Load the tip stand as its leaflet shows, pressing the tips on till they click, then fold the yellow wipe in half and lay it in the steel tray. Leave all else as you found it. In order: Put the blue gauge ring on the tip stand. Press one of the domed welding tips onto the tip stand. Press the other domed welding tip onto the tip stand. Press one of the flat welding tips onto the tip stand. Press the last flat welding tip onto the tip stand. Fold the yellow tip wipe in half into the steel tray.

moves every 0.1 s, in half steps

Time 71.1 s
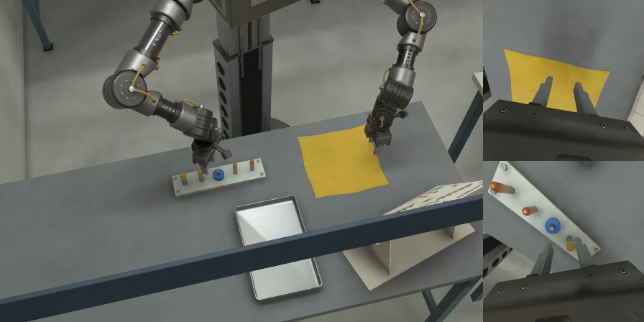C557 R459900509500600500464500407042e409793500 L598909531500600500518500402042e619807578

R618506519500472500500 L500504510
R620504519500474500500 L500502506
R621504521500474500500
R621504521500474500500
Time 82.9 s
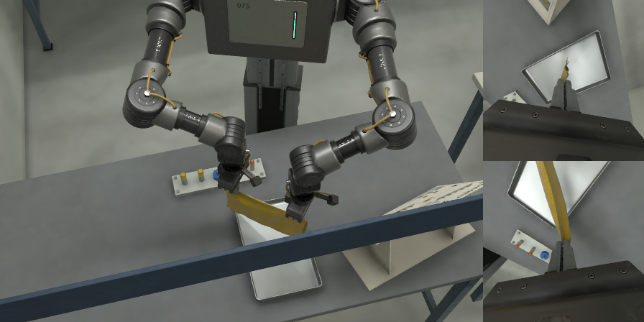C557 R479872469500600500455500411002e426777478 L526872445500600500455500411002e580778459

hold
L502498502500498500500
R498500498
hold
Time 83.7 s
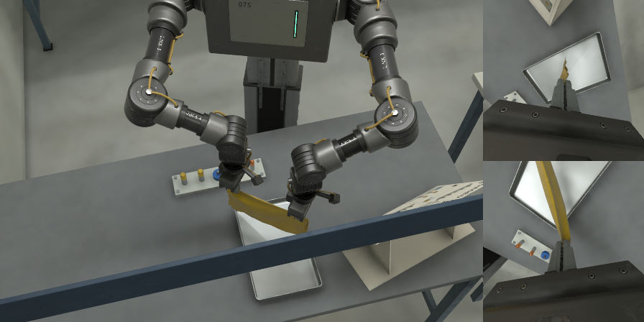C557 R480872469500600500455500411002e426777478 L527872445500600500455500410002e580778459

hold
B500500500
hold
hold
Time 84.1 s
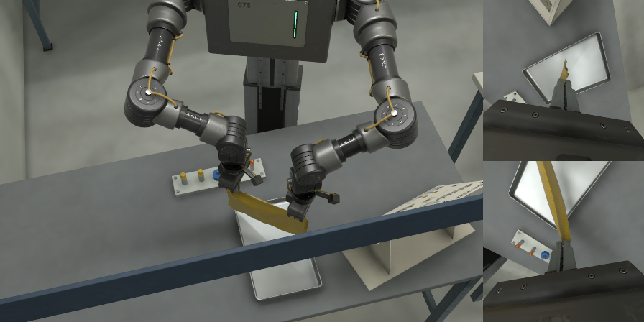C557 R479872469500600500455500411002e426777478 L527872445500600500455500410002e580778459

hold
hold
hold
hold
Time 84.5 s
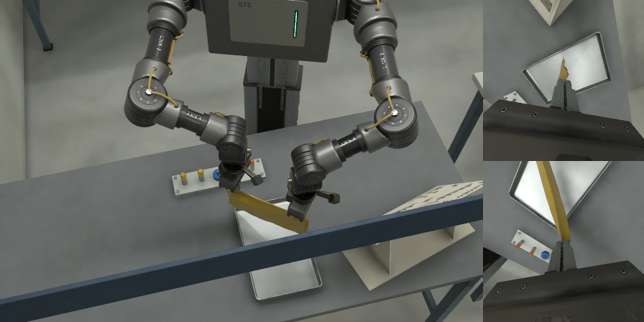C557 R480872469500600500455500411002e426777478 L527872445500600500455500410002e580778459

hold
hold
hold
hold
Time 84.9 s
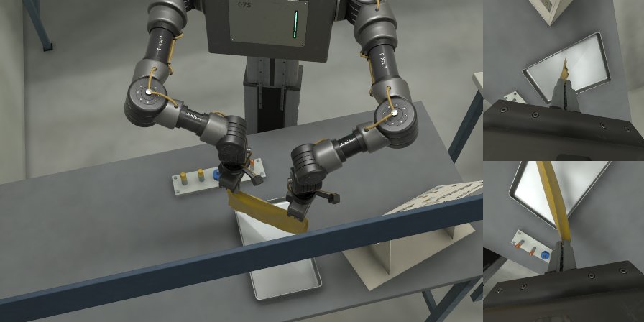C557 R480872469500600500455500411002e426777478 L527872445500600500455500410002e580778459

hold
hold
hold
hold
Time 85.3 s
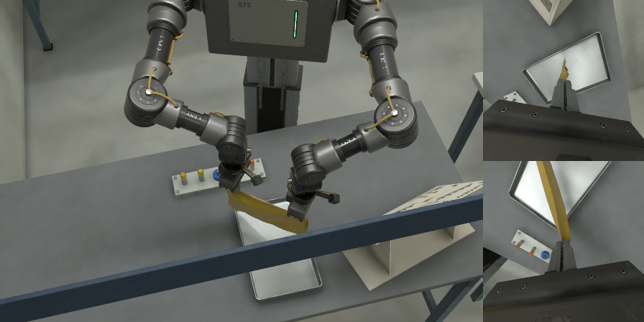C557 R480872469500600500455500411002e426777478 L527872445500600500455500410002e580778459

hold
hold
hold
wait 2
R500500502500504500500 L496500494500504500500
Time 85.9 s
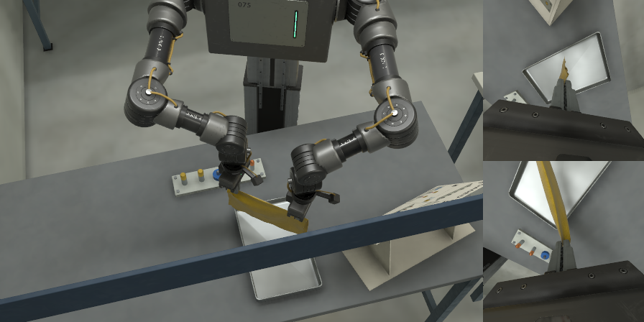C557 R480872469500600500455500411002e426777478 L527872445500600500455500410002e580778459

R500498502500510500500 L492498486498510502500
R502500502500520500500 L483498472496520506500
R504500504500528500500 L477500459494528508500
R506500504500534500500e508498498 L469500451494534508500
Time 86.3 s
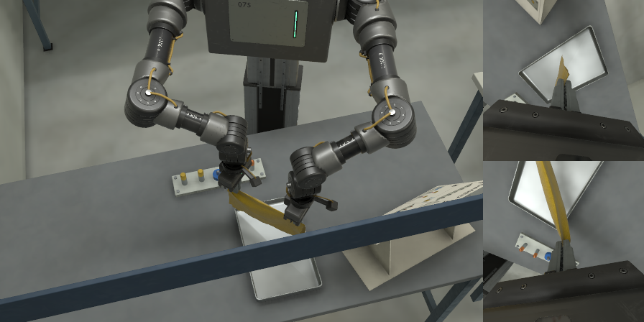C557 R480872469500600500444500417002e426778478 L524872440497600498445497416002e578778459

R508498502500538500500e512486496 L465500449492538508500
R508498500500540500500e514490496 L461500449492540510500
R510500500500540500500e510498498 L459500449492540510500
R512500498500538500500 L457498451492538510500
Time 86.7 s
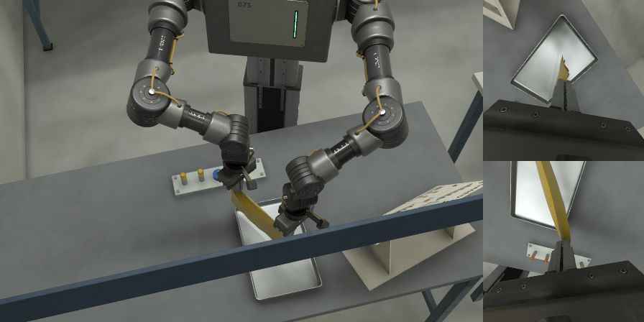C557 R482872469500600500425500434002e428777478 L517872430490599496425490434002e572777459

R514500496500538500500 L455498453492538510500
R516500494500540500500 L453500455492540512500
R516500492500538500500 L453500457492540510500
R516500492500536498500 L459500463492536510500
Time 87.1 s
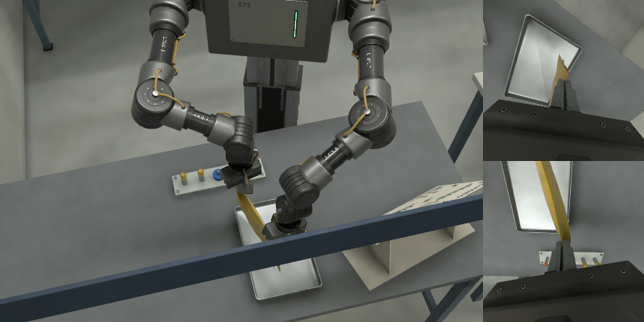C557 R485872468500600500410500456002e430779478 L508872421482598494412481457002e564777459

R516500490500532498500 L461498467492532508500
R514500490500526500500 L469500475494526506500
R512498492500522500500 L473500479496520506500
R506500496500516500500 L482500486496514504500
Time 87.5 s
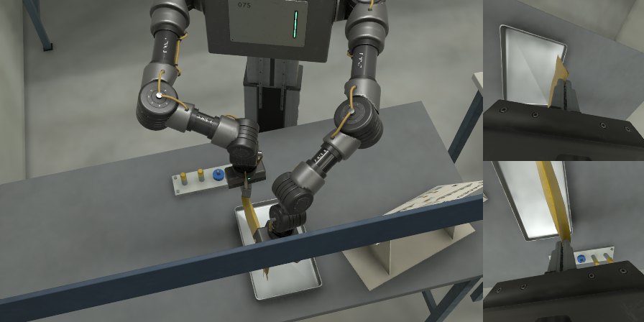C557 R487872466500600500403500474002e433780478 L501872415476597495406476475002e557778460

R504500498500510500500 L486498492498510504500
L494498496498506502500
R502500500
hold
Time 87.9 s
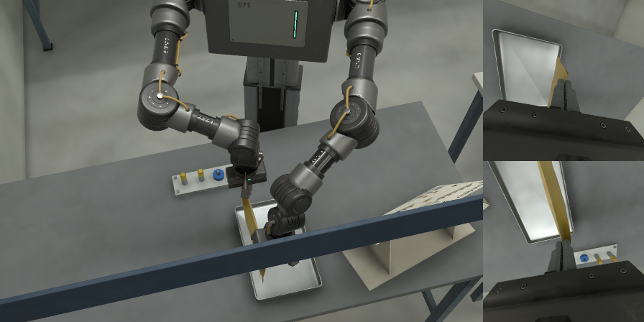C557 R488872466500600500402500479002e433781478 L499872414474597495406474480002e555778460

hold
L500500500
hold
hold
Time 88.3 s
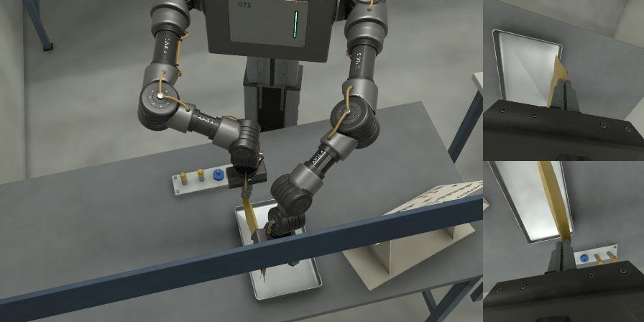C557 R488872466500600500402500479002e433781478 L499872414474597495406474480002e555778460

hold
hold
hold
hold
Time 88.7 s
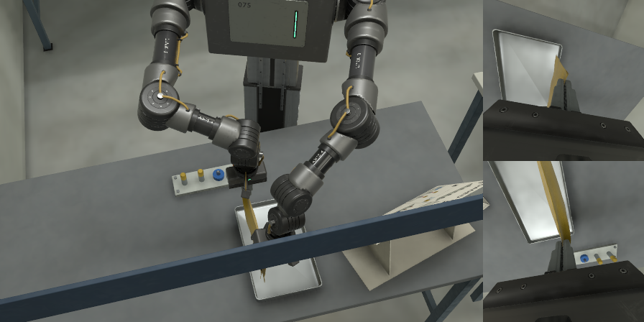C557 R488872466500600500402500479002e433781478 L499872414474597495406474480002e555778460

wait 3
R498516506 L500518506
R498536510 L498536510
R496554516 L496556516
R496560516e502540508 L496560516
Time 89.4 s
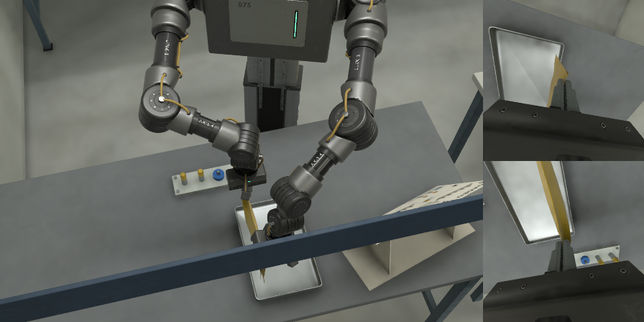C557 R488878468500600500402500478002e433785479 L499878416474597495406474480002e554783461

R499564518e508540508 L499566518
R503564518e512544510 L504564516
R515562518e520542511 L516560516
R526558517 L528558515
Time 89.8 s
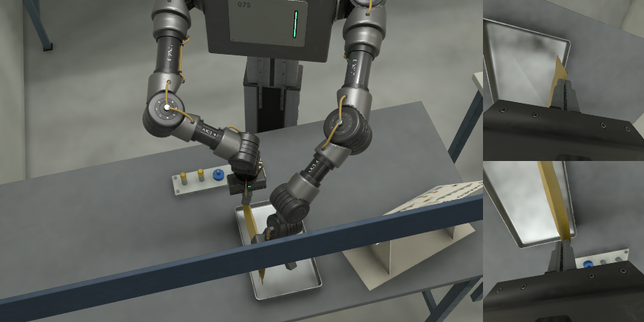C557 R488891471500600500402500479002e436793480 L499891419475597495406474480002e553791463

R538554513500500496500 L540554513
R546550511500500492500 L544550511
R544548509502502488500 L546548509
R544548511502502484500 L544550511
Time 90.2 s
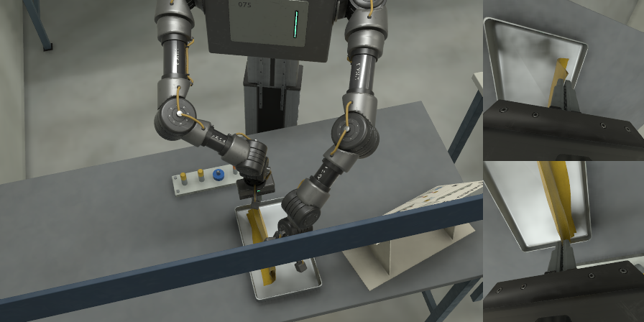C557 R497901473504600501402504479002e442802483 L508901422474597495406474480002e559798464

R542550511502500484500 L542552509
R542552511502500484500 L542552509
R544552509504500484500 L542552509
R544550509502500484500 L544552509
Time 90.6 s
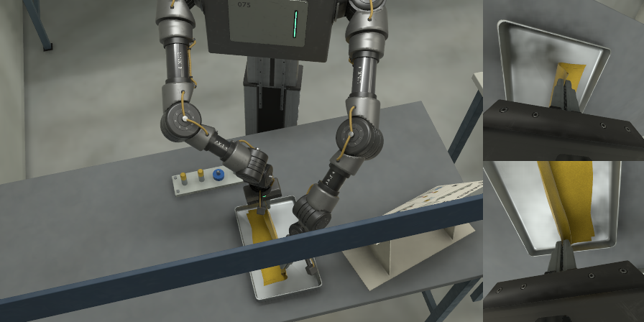C557 R505911475515599503403515479002e444810487 L516911423474597495406474480002e563804466

R542548509502500484500e519534519 L542550509
R534544509502500486500 L536544507
R526534507502500488500 L526532507
R518522505 L516520504
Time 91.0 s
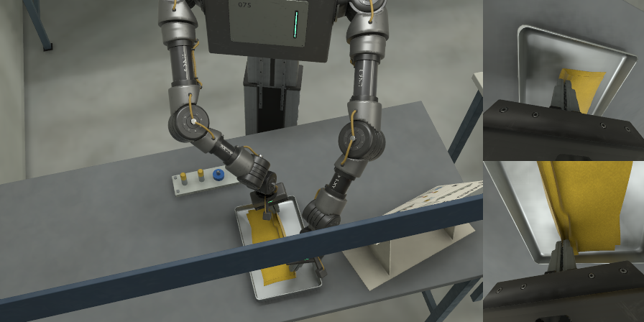C557 R512920477523597505405524479002e448817491 L523920425474596495406474480002e565811469

R508510502500500496500 L510510502
L504504500
hold
hold
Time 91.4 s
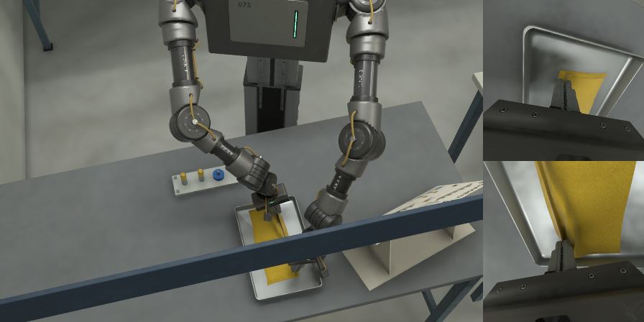C557 R513921477525597505406526479002e449818492 L524922425474597495406474480002e566812470

R502502500500500500515 L502500500500500500515
R506500502 L504500500
R508498502 L506498500
R508496502 L508496502
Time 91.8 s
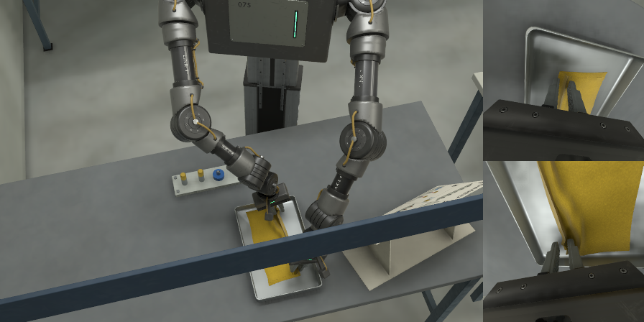C557 R514921477525597505406526479017e450818492 L525921425474596495406474480017e566812470

R514494502 L516492502
R522492505 L522492505
R528492507 L526492507
R528490507 L526492509
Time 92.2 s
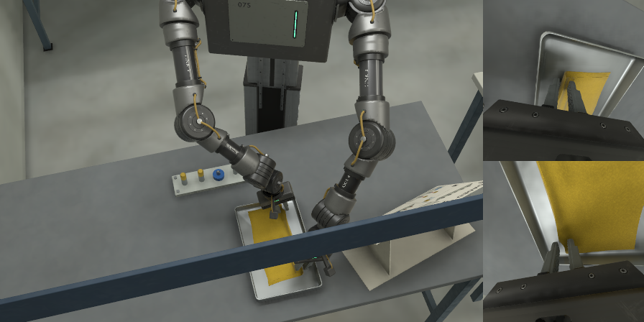C557 R517920478525597505406526479017e452818492 L529920426474597494406474480017e572810468

R518474505 L518474505e532470487
R506452502500500500540 L506450504500500500540
R490422510500500500540e463456471 L492420508500500500540
R479404519502500498540e447448466 L479404521502500500540
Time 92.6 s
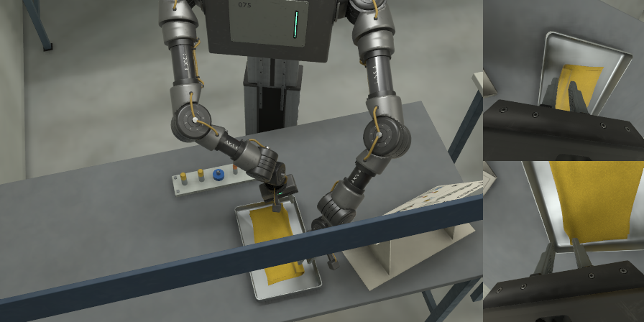C557 R519909479525597505406526479041e450813489 L530909428474596494406474480029e580801465

R469400533502500500540e437448470 L467400533502500500540
R463412541502500500531e437456478 L461410541500500500540
R463426541500500500500e444464484 L461426541500500500530
R467442533e458470489 L469442533
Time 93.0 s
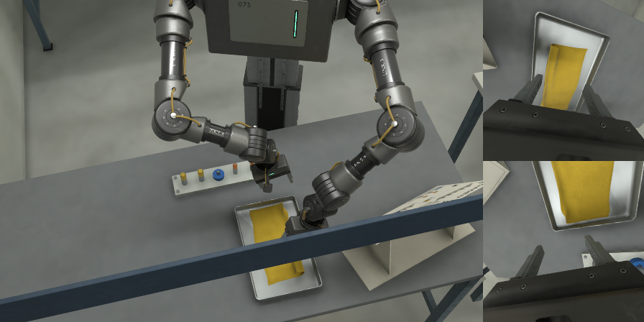C557 R512892487526597505406526480080e438804484 L523892435474596494406474480080e585789462

R477460523 L479460523
R486474514 L488474512
L494488506
R498496504
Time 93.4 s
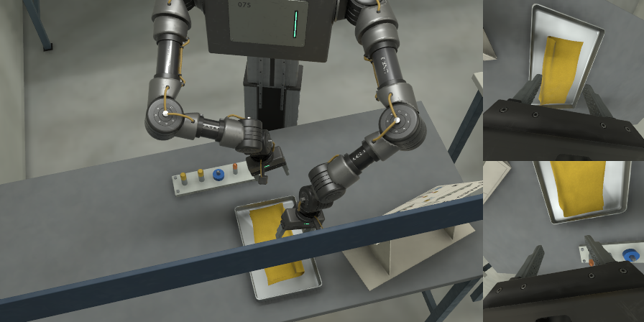C557 R510887489526597505406526480080e434801483 L521887437474597494406474480080e586785461

hold
hold
hold
hold
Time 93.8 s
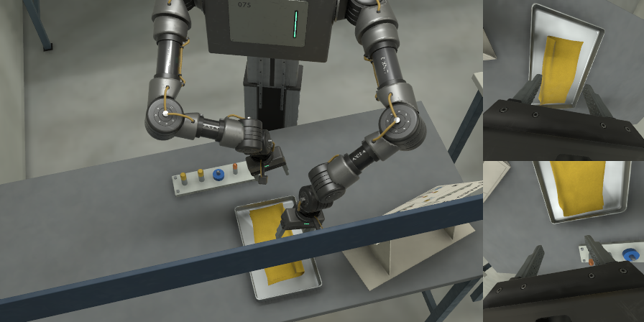C557 R509887489525597505406526480080e434801483 L521887438474597494406474480080e586785461

hold
hold
hold
hold
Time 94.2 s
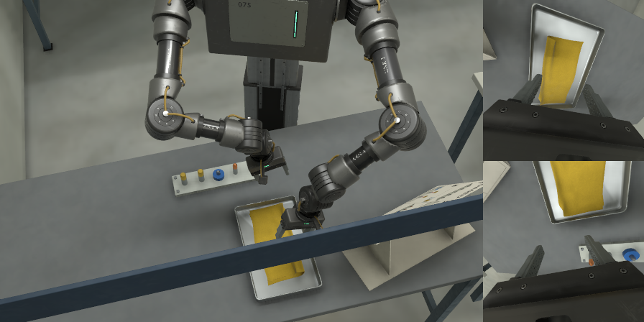C557 R509887489525597505406526480080e434801483 L521887438474597494406474480080e586785461

done
